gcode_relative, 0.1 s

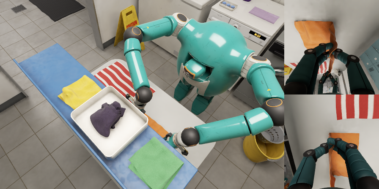R 561 -84 941, 14 -20 -97, -99 -3 -13, 0, tips 0 -5 145, 12 -3 143, -12 6 148. L 560 127 927, 14 -37 -92, 99 5 13, 0, tips 0 4 145, 12 -4 146, -12 -1 147. Base. Camera 846 239 1809, -41 -37 -83, -70 72 2

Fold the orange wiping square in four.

T1 G91 G1 X-2.4 Y0.0 Z-0.1 A0.0 B-0.4 C0.0 S0.3
T2 G91 G1 X-2.0 Y0.2 Z-0.2 A-0.1 B-0.3 C0.2 S0.0
